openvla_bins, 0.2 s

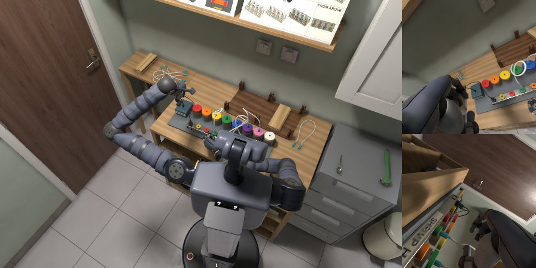R 75 8 1488, 27 -68 68, -96 -20 18, 15, tips 17 25 107, 17 68 108, 6 43 74, -10 40 66, -21 39 59. L -94 -164 1291, 2 58 82, -25 79 -56, 15, tips 17 -26 106, 17 -68 108, 7 -44 74, -10 -41 66, -21 -39 60. Base. Camera 2204, -3 -58 -81

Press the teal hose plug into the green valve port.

128 119 143 129 125 125 40 128 128 128 128 128 128 128 128 128 128 128 128 128 128 128 128 128 128 128 128 128 40 128 128 128 128 128 128 128 128 128 128 128 128 128 128 128 128 128 128
